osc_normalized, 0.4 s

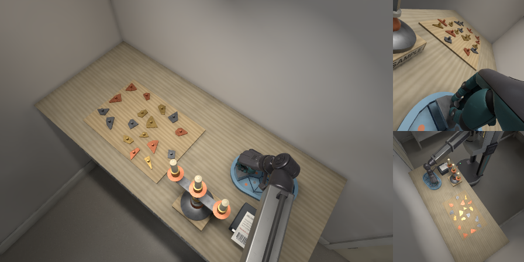R 654 375 66, 0 0 -100, -12 99 0, 5, tips 16 38 122, 23 62 122, 6 54 123, -8 30 72, -18 31 65. Base. Camera 287 259 971, 32 37 -87, 75 -66 1

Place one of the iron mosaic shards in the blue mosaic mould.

[-0.001, 0.001, -0.015, 0.006, -0.003, 0.014, 1.00, 0.000, 0.000, 0.000, 0.000, 0.000, 0.000, 0.000, 0.000, 0.000, 0.000, 0.000, 0.000, 0.000, 0.000, 0.000, 0.000, 0.000, 0.000]
